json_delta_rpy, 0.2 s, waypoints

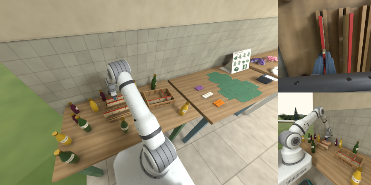R 670 106 56, 0 0 -100, -100 1 0, 4. Base. Camera -1 119 769, 65 -27 -71, -39 -92 0

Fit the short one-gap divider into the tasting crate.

{"arm": {"position": {"x": 0.0, "y": -0.4, "z": 14.6}, "grip": 0.00}}
